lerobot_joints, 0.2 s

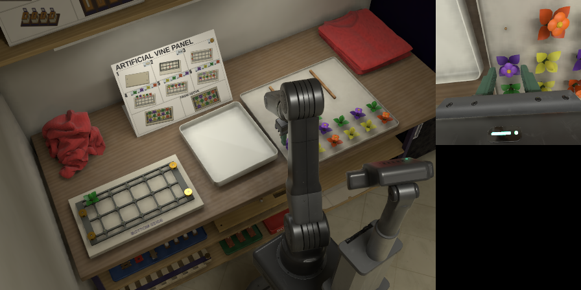R joints 23 30 99 0 51 -17, 421 -228 58, 0 0 -100, -11 -99 0, 44. Torso joints 411. Base. Camera -438 561 1520, 53 -30 -79, -55 -84 -5
{"j1.pos": 23.4, "j2.pos": 30.2, "j3.pos": 99.0, "j4.pos": -0.1, "j5.pos": 50.8, "j6.pos": -17.0, "grip.pos": 40, "t1.pos": 411.3, "forward.pos": 0.0, "left.pos": 0.0, "turn_left.pos": 0.0}

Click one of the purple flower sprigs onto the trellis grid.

{"j1.pos": 23.5, "j2.pos": 31.6, "j3.pos": 99.6, "j4.pos": -0.1, "j5.pos": 48.7, "j6.pos": -17.1, "grip.pos": 40, "t1.pos": 411.3, "forward.pos": 0.0, "left.pos": 0.0, "turn_left.pos": 0.0}
